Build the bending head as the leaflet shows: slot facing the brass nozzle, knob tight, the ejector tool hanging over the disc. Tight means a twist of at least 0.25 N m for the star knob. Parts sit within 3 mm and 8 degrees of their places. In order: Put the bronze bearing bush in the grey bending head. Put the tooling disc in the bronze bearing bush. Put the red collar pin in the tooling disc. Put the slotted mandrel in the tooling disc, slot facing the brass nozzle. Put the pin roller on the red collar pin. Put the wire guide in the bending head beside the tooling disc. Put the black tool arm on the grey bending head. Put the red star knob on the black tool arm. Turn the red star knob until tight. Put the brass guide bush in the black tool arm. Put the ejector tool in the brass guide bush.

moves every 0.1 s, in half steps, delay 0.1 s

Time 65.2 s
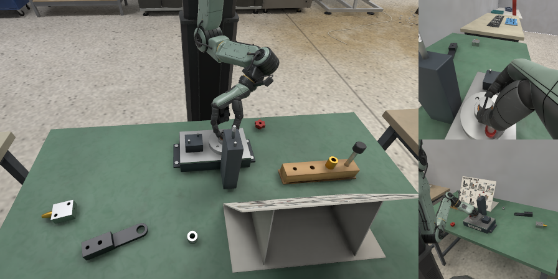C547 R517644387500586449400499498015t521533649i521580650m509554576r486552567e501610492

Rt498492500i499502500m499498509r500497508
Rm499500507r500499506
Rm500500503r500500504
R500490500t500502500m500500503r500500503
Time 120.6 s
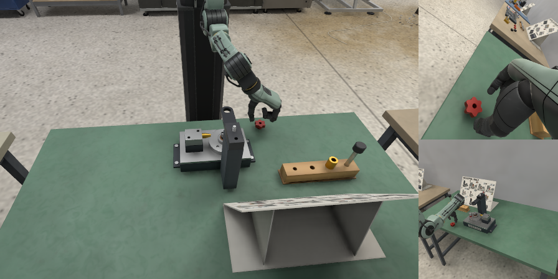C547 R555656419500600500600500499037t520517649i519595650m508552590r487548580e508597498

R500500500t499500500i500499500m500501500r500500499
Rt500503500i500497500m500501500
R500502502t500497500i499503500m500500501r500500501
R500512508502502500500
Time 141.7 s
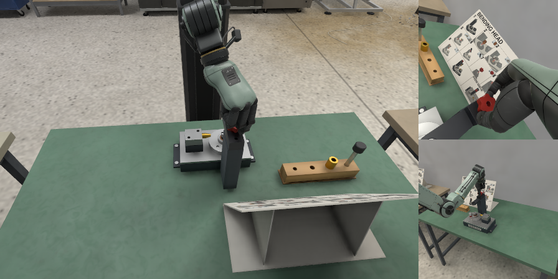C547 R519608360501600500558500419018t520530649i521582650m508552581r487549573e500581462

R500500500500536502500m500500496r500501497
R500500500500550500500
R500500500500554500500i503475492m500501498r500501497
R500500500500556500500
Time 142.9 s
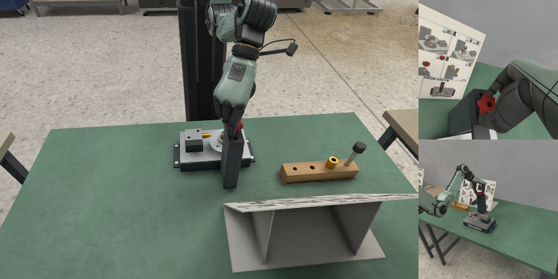C547 R520608360501600500452500412018t514530648i521581650m508554576r487551567e513583467

R496500504502556500500t512525493i503476492
R496500504502548500500
R498498506502534502500t516526493
R498498506502526502500
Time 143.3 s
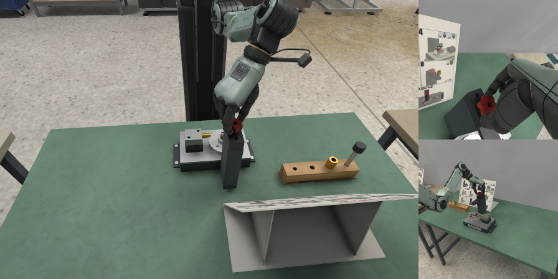C547 R520608359500600499424500435018t511530648i522580650m508554576r487551567e518579462

R498498502500490498500
Rt519526493i501477493
hold
hold
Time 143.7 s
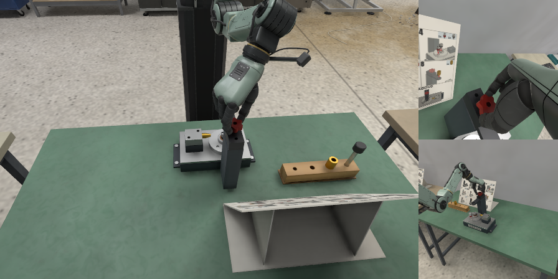C547 R519608360501600499427500432019t514530648i522581650m508554576r487551567e518579463

hold
Rt509514497i500488497
Rt501500500i501500500
Rt500499500i500501500
hold
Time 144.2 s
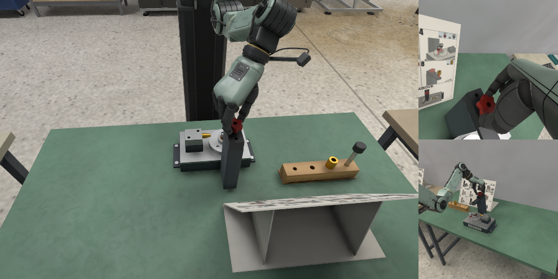C547 R519608360501600499427500432020t513529648i522581650m508554576r487551567e518579463

Rt501500500i499500500
Rt501499500i500501500
Rt502495500i500504500m500500501r500500501
Rt504491500i498509499m500499506r500498506
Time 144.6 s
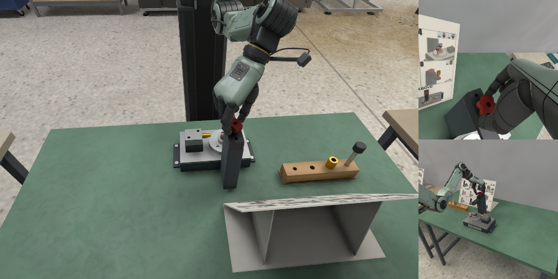C547 R519608360501600499426500433023t513527648i522583650m508554576r487551567e518579462

Rt505492500i498510499m500499507r500497508
Rt503496500i498506500m500500507r500497508
Rt502500500i499501500m500500507r500499506
Rm500499506r500500504
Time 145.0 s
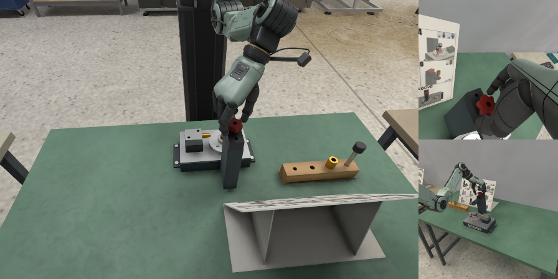C547 R519608360501600499426500433036t518519648i520593650m508553583r487548575e518579462

hold
Rm500500502
Rr500500501
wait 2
R502480500
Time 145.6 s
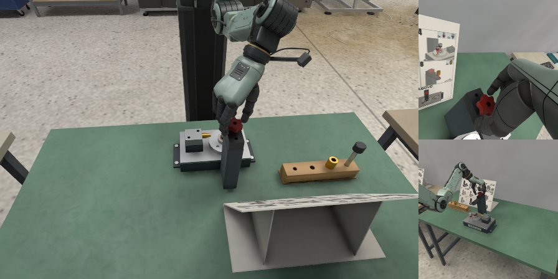C547 R519608360501600499426500433034t519519648i519593650m508553589r487548580e518579462

R506462500
R528458503496498498500
R552468508494496496500t500501500i500499500
R578482512492494492500t501504500i501496500
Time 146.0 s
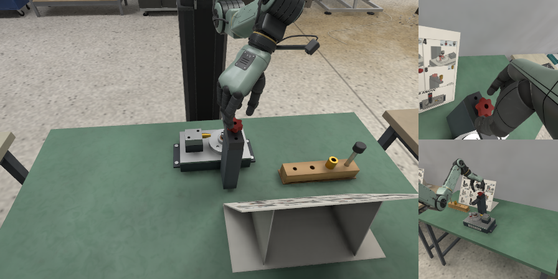C547 R524601360502600497426500432034t519520648i519592650m508553589r487548580e520578461

R597494514490494490500t500501500i500499500
R603502515488492489500t500503500i500497500
R604502513488492489500t500500501i499500500
R602500513491492488500t500503500i500497500
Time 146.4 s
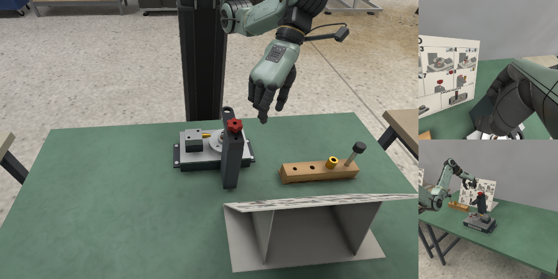C547 R545599363510599490430499429030t519522648i520590650m508553589r487548580e526579465

R601504515491492488500t501500500i500500501
R599516515489492485500t500500499
R595530514487490485500t500501500i500499500
R588548512487490483500t500501500i500499499
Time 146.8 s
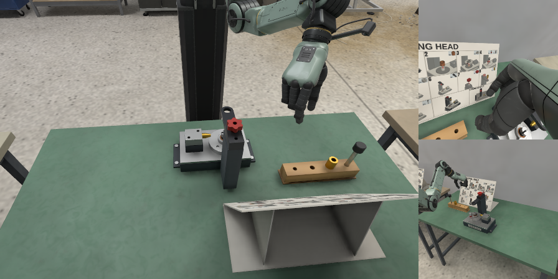C547 R568601365520596483434500425029t520523648i519590650m508553589r487548580e533580469

R578564512489490483500
R564580509489490483500
R552590508489492483500t500501500i500499500
R544596508489492485500t500503500i500498500
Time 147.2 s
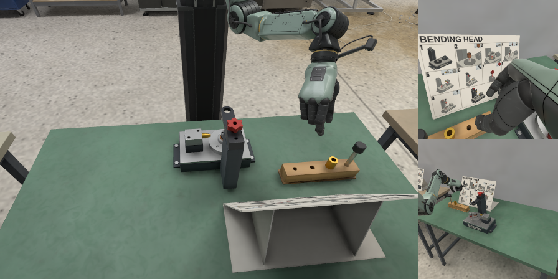C547 R585616367532592476440500420028t520524648i520588649m508553589r487548580e534583476

R536598506489492485500t500509499i501491499m500500497r500501497
R528594505491492486500t500501500i500499500m499500501r500500501
R524584505493494488500t500506499i500495499m499500500r500500499
R516562503494496492500t500496501i499504501m500500502r500500502
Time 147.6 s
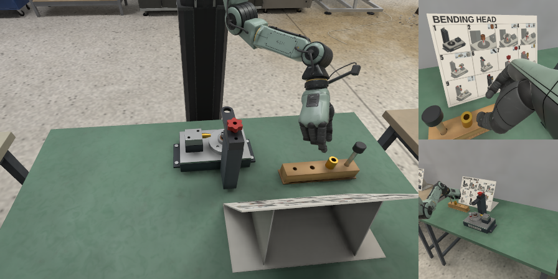C547 R593637369542586473445501417021t520529648i520584649m508553588r487548579e532586481

R508540502494496494500
R502520502m500500501r500500501
Rt500498500
hold
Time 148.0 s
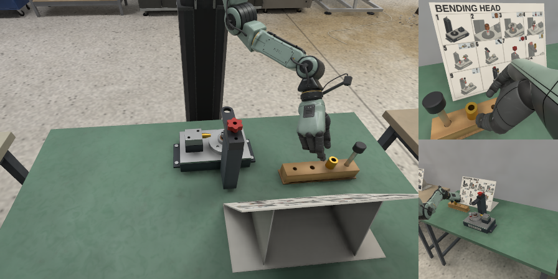C547 R596644369546584471447500415025t520526649i519587650m508553589r487549580e532587482

hold
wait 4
R498500498
hold
R500500500
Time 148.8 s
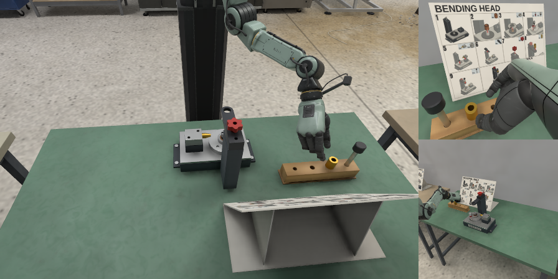C547 R595644369546584471447500415025t519525649i519587650m508553590r487549580e532587482

hold
R508506498
R520518491500498500500
R529526487
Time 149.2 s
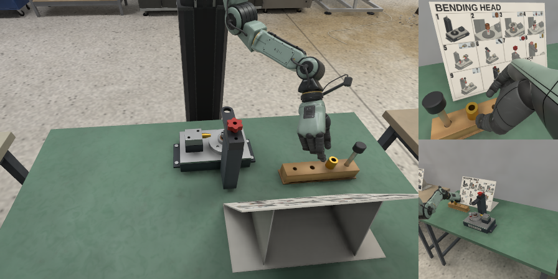C547 R596645369546584471447500415025t519525649i519587650m508553590r487549580e532587482

R531528487
R525526489
R516524491
R510516494
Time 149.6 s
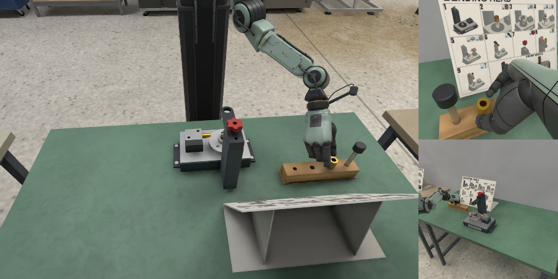C547 R602652366546584471447500415025t519525649i519587650m508553590r487549580e538582476

R504506498
R500500500500498500500
hold
Rt500504500i500496500
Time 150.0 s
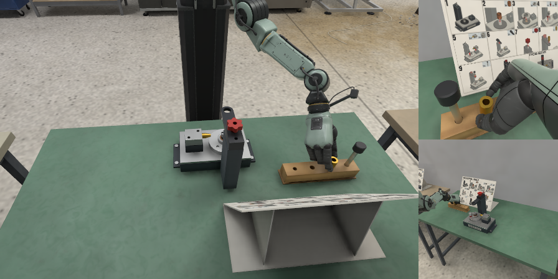C547 R603653365547584472448500415025t519525649i519587650m508553590r487549580e540580474

Rt500508500i501493500
Rt500510500i501490500
Rt500511500i501489500
Rt500502499i500497499
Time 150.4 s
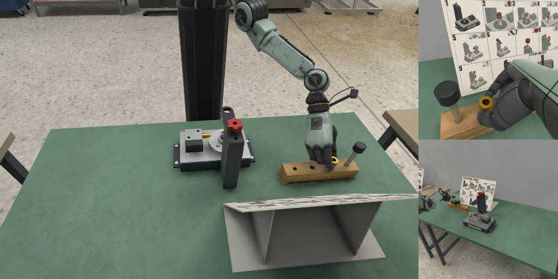C547 R603653365547584472448500414014t520533649i521579650m508553590r487549580e540580474

Rt501504498i501496498m500500498r500500498
Rt501509497i501491497m500500496r500500496
hold
Rt500510498i501490498m500500496r500500496
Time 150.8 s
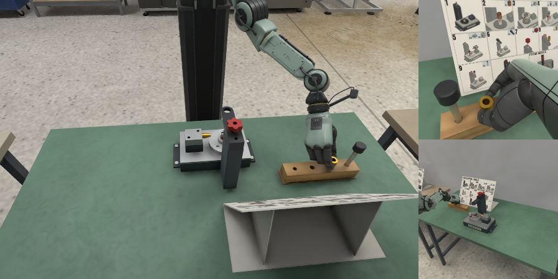C547 R603653365547584472448500414012t520534648i521577650m508553587r487549577e540580474

R500500500t501511498m500500496r500500497
Rm500500496r500500497
Rm500500496r500501497
hold
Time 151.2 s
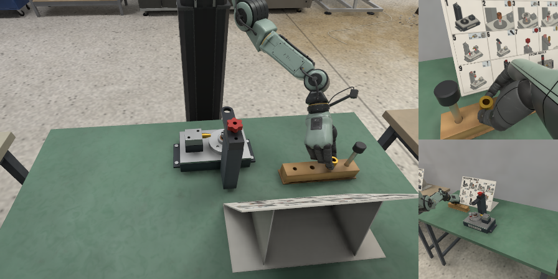C547 R603653365547584472448500414012t519535648i521577650m508553582r487549573e540580474

R500490500m500500496r500501497
R498472500
R490456502m500500497r500501497
R472448507500502500500m500501498
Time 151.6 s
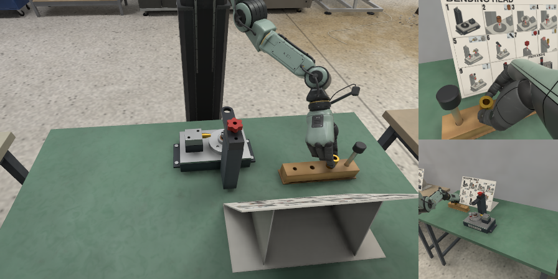C547 R603649365546584472448500414012t519535648i520578650m508553578r487550570e539581475

R451448514
R435450517500504500500m500501499r500501499
R421450518500506500500
R413450520500506500500
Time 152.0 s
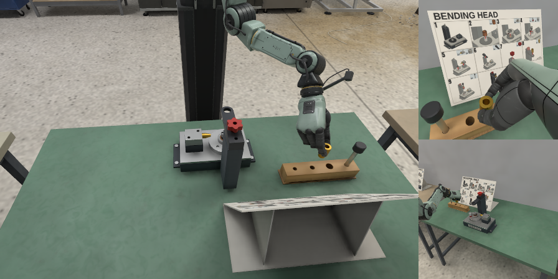C547 R591638368546584471446500416012t519535648i520578650m508554576r487551568e531587482

R407450522500504500500
R405452524500504500500
R403452524500506500500
R403452524500506500500
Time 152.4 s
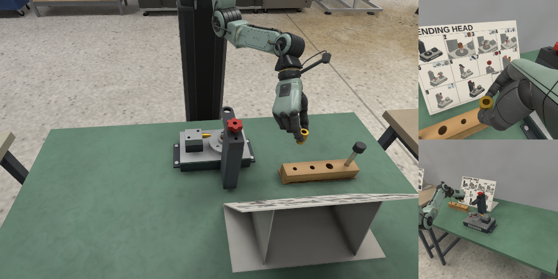C547 R571627373545584469443500418012t519535648i520578650m508554576r487552568e520593492

R403452524500506500500
R403454524500506500500
R403452524500506502500
R403452522500506502500
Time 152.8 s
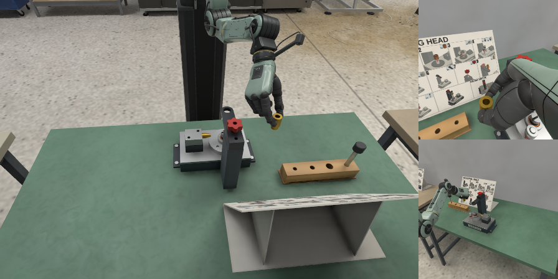C547 R549617379544584467439500421012t519535648i520578650m508554576r487552568e511597500

R403454522500506500500
R403456524500506500500
R407462522500506502500
R417472518500506502500
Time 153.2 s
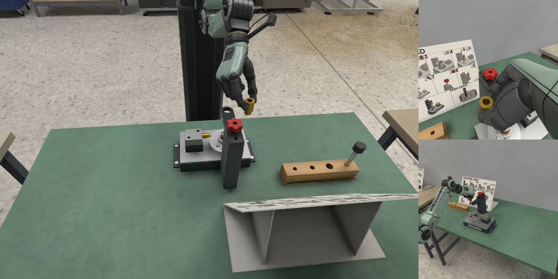C547 R528607384542584465436500423012t519535648i520578650m508554576r487552568e506598506

R435488515502506500500
R459506510
R480516505
R492510502
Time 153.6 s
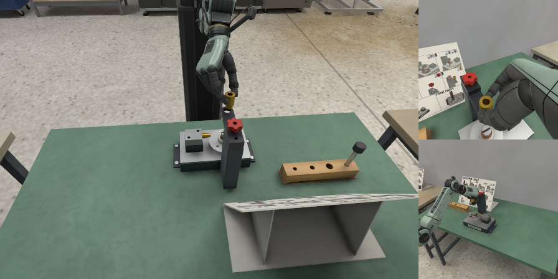C547 R516605387541584464434500425012t519535648i520578650m508554576r487552568e504598509

hold
hold
R500500500500500502500
R500502500500500504500
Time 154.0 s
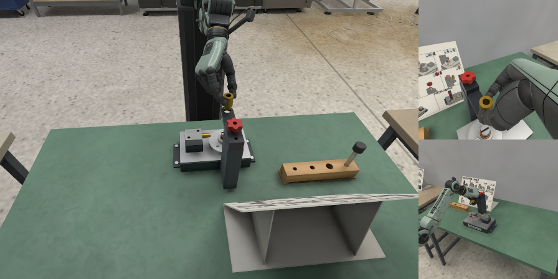C547 R516606387541584464434500425012t519535648i520578650m508554576r487552568e504599509

R500502500
R500504500
R500506500
R498506500
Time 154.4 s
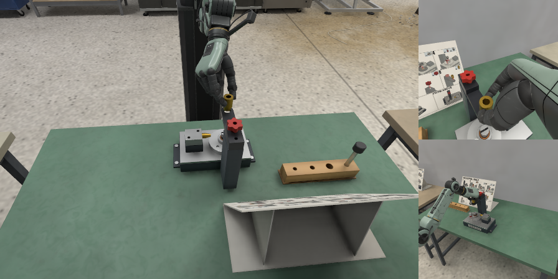C547 R516607387539585464434499425012t519535648i520578650m508554576r487552568e504599510

hold
R500502502
R500502502
R500504500
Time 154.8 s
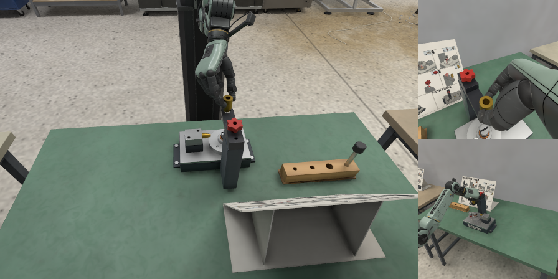C547 R516608387539585464434499425012t519535648i520578650m508554576r487552568e504599510

R500506500
R500510500
R500514500
R500500500500500500500
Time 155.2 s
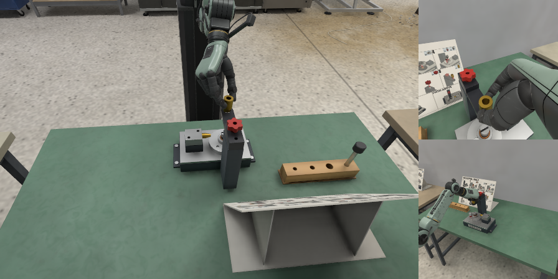C547 R516609387539585464434499425012t520535649i520578650m508554576r487552568e504599511

R500488498
hold
hold
hold
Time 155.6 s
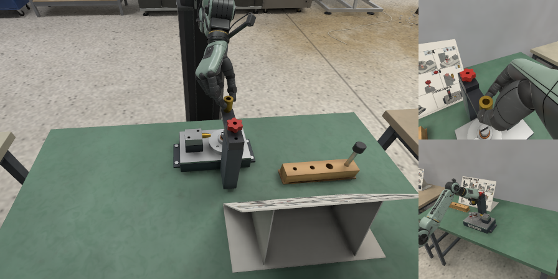C547 R516609387539584464434499425012t520535649i520578650m508554576r487552568e504599511

hold
hold
R500502502
R500504502
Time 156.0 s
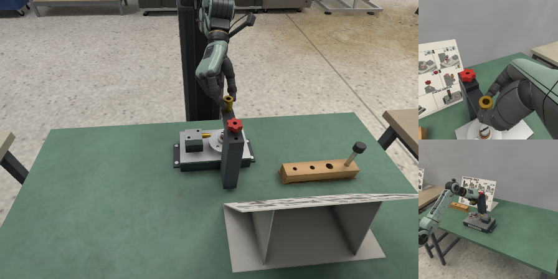C547 R516609387539584464434499425012t520535649i520578650m508554576r487552568e504599511

R498506500
R498506500
R500504500
hold
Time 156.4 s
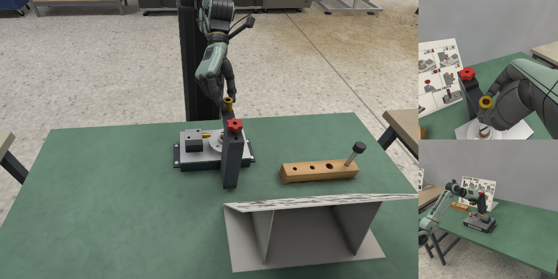C547 R516610387539584464434499425012t520535649i520578650m508554576r487552568e504599511

R500500500500500502500
hold
hold
hold
R500500500500500498500
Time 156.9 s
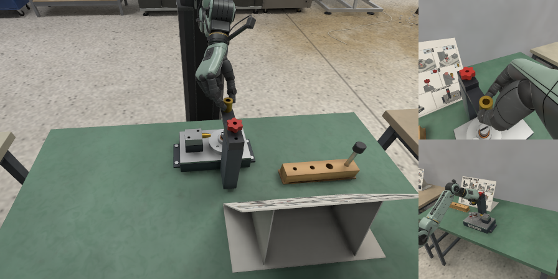C547 R516610387539585464434498425012t520535649i520578650m508554576r487552568e504599511

hold
R500504502
R500506502
hold
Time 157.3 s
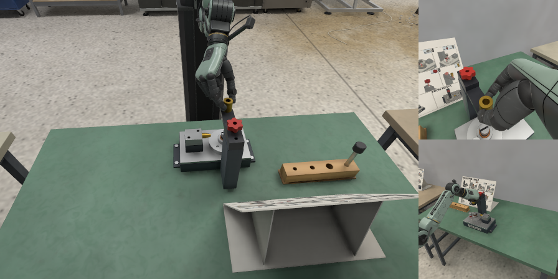C547 R516611387540584464434499425012t520535649i520578650m508554576r487552568e504599512

hold
hold
hold
Rt501506498i501493498
